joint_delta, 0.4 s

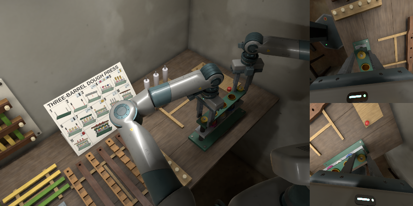R joints 114 39 -105 95 -72 89 68, 626 -235 179, 0 0 -100, -26 -97 0, 46. L joints 97 18 -77 108 -78 102 -159, 508 9 178, 0 0 -100, 95 32 0, 54. Torso joints 583. Base. Camera -39 345 997, 65 -14 -75, -28 -96 -6

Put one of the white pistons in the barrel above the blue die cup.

R519501508486514519499500 L540496491473532504508500 B500500500
